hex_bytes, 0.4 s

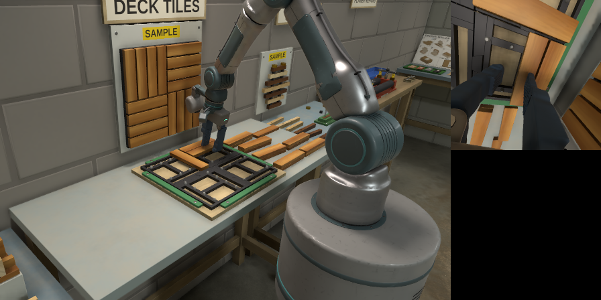R -38 525 1151, -14 98 13, -74 -19 65, 41. Base. Camera 582, 2 43 90, 100 -5 0

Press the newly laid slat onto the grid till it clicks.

8097A891084F7FF7FD8B0800800800
